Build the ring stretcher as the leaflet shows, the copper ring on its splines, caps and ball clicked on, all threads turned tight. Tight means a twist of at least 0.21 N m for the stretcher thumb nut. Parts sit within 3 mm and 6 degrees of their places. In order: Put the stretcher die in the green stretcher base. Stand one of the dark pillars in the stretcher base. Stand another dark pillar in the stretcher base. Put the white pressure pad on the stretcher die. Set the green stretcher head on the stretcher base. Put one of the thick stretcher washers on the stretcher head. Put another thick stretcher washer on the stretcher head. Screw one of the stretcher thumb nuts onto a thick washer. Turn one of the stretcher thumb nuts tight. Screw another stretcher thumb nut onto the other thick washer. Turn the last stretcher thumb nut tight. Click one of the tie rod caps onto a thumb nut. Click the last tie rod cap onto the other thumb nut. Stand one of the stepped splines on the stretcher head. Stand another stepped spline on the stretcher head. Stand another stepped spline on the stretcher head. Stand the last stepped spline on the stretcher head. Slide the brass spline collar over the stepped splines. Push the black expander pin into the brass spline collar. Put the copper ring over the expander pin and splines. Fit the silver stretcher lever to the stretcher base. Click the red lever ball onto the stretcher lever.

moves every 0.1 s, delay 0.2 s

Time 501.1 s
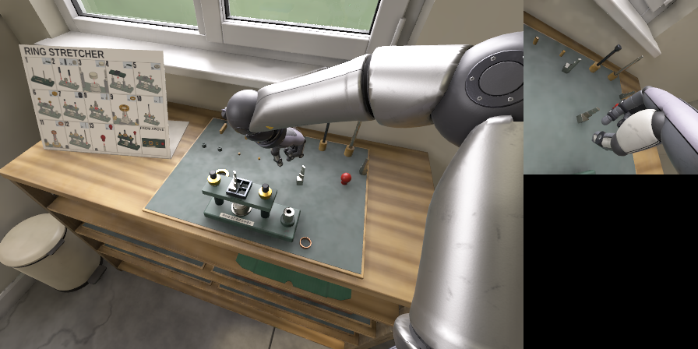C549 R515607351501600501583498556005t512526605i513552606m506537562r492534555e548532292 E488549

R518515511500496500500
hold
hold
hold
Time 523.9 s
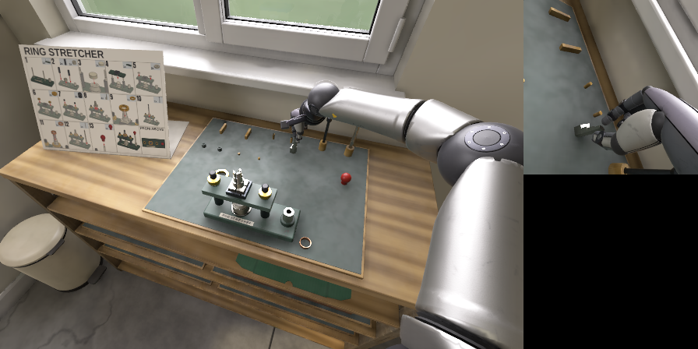C549 R525620387500600500480500598005t513527605i513552606m506536562r492534555e567558301 E488549

hold
Rt500505500i501495500
R499500499t500506500i501494500
Rt500506500i501494500
Rt500506500i501494500
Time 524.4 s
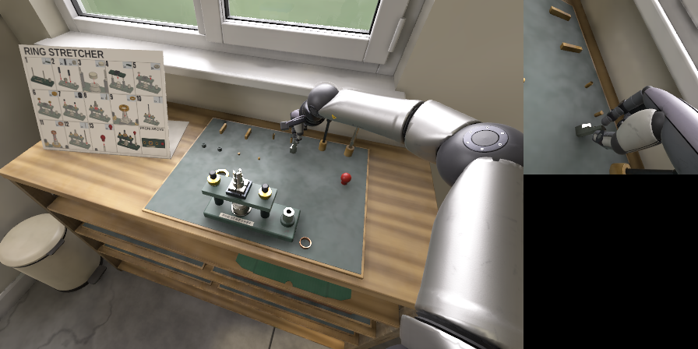C549 R525621387500600500480500598002t513529605i513550606m506536562r492534555e567559301 E488549

Rt500502499
Rt501506498i501494498m500500499r500500499
Rt501506497i501494497m500500497r500500497
Rt501509498i501493498
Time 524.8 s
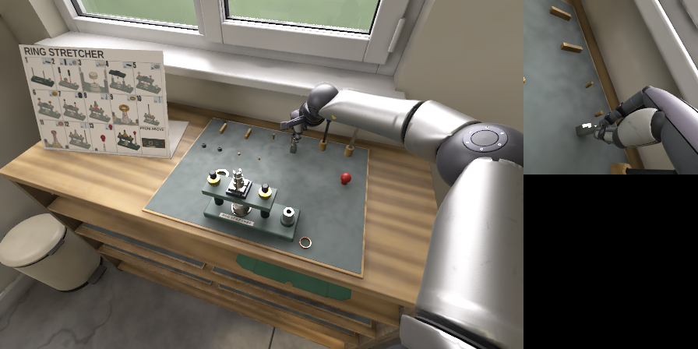C549 R525621387500600500480500598000t512532605i514546606m506536562r492534555e567559302 E488549

Rt501508498m500500497
Rm500500497r500500498
Ri501492497
R500498500
